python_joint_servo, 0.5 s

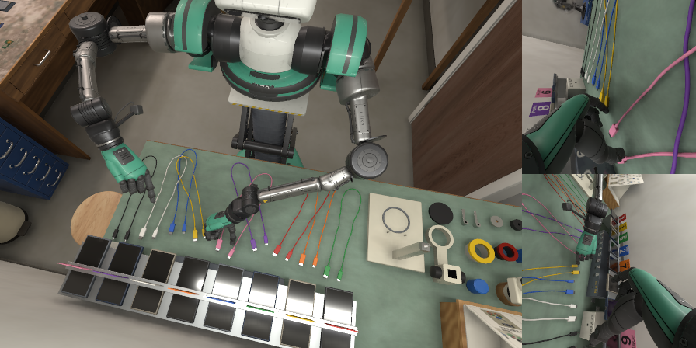R joints 75 85 -62 120 95 -55 -38, 475 -278 236, 34 -16 -93, 43 90 0, 72, tips 15 -12 123, 15 105 124, 6 44 74, -10 40 66, -22 38 60. L joints 75 24 -96 90 49 -35 -23, 531 -64 18, 57 6 -82, 4 99 10, 49, tips 15 -3 124, 15 -90 125, 6 -43 74, -10 -40 66, -22 -39 60. Torso joints 265. Base. Camera 671 110 909, -41 -9 -91, -20 98 0
right.servo_j([1.308, 1.481, -1.075, 2.098, 1.653, -0.961, -0.657])
right.gripper.move(0.072)
right.move_thumb(0.015, -0.012, 0.123)
right.move_index(0.015, 0.105, 0.124)
right.move_middle(0.006, 0.044, 0.074)
right.move_ring(-0.010, 0.040, 0.066)
right.move_little(-0.022, 0.038, 0.060)
left.servo_j([1.312, 0.421, -1.669, 1.575, 0.855, -0.616, -0.403])
left.gripper.move(0.049)
left.move_thumb(0.015, -0.003, 0.124)
left.move_index(0.015, -0.090, 0.125)
left.move_middle(0.006, -0.043, 0.074)
left.move_ring(-0.010, -0.040, 0.066)
left.move_little(-0.022, -0.039, 0.060)
torso.move(0.265)
base.move(0.000, 0.000, 0.000)

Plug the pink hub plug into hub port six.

right.move_index(0.015, 0.106, 0.124)
right.move_little(-0.021, 0.038, 0.060)
left.servo_j([1.293, 0.435, -1.656, 1.549, 0.878, -0.541, -0.421])
left.gripper.move(0.032)
left.move_thumb(0.016, -0.016, 0.107)
left.move_index(0.016, -0.077, 0.108)
left.move_little(-0.021, -0.039, 0.060)
